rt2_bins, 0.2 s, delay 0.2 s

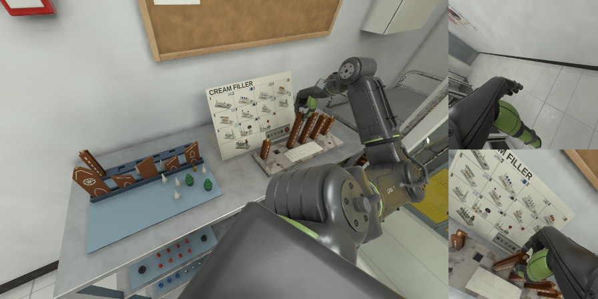R 169 -678 193, -2 0 -100, 90 -44 -2, 10, tips 16 28 124, 16 62 125, 7 45 63, -10 43 56, -22 41 51. L 268 482 256, 1 1 -100, -85 -53 -1, 96, tips 15 12 123, 21 -106 124, 4 -106 125, -13 -107 122, -28 -104 102. Base. Head -52 46. Camera 69 -64 565, 43 -55 -72, -79 -61 0

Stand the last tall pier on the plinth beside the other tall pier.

0 128 127 124 127 129 127 255 128 128 128 128 128 128 128 128 128 128 128 128 128 128 128 128 128 128 128 128 128 0 128 128 128 128 128 128 128 128 128 128 128 128 128 128 128 128 128 128 128 128
